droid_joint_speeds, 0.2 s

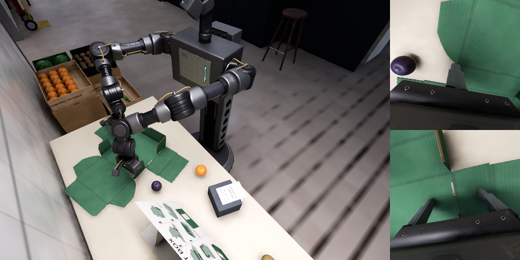R joints 96 23 -115 98 -60 -11 -25, 579 -171 17, 26 4 -97, 14 -99 0, 106. L joints 97 -6 -129 43 -63 28 -26, 687 96 53, 10 1 -100, 14 -99 0, 0. Torso joints 695. Base. Camera 849 628 921, -50 -43 -75, -66 75 1

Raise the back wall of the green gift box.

[0.00, 0.01, 0.00, 0.00, 0.00, 0.00, 0.00, 0.03, 0.25, 0.38, 0.47, 1.13, -0.05, -0.93, 0.53, 1.00, 0.000, 0.000, 0.000, 0.00]
